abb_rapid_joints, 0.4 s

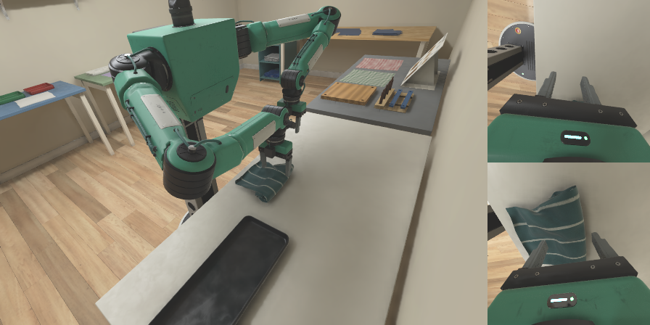R joints 75 22 -99 116 -110 83 6, 417 -15 65, 1 0 -100, 100 1 0, 90. L joints 98 52 -124 140 72 -68 0, 353 214 104, 0 -1 -100, 100 2 0, 50. Torso joints 718. Base. Camera 785 -597 618, -53 60 -60, 79 61 -10
T_ROB_R: MoveAbsJ [74.7,22.1,-99.0,116.1,-109.9,83.4,5.5], vmax, fine, tool0;
T_ROB_R: g_MoveTo 90.3;
T_ROB_L: MoveAbsJ [98.4,52.3,-124.0,139.8,71.6,-68.3,0.4], vmax, fine, tool0;
T_ROB_L: g_MoveTo 50.1;
Set_torso [717.5];
Set_base [0.0,0.0,0.0];

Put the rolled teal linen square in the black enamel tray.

T_ROB_R: MoveAbsJ [72.2,23.8,-102.7,114.8,-113.9,79.6,2.8], vmax, fine, tool0;
T_ROB_L: MoveAbsJ [98.5,52.3,-123.9,139.8,71.7,-68.3,0.3], vmax, fine, tool0;
Set_torso [716.6];
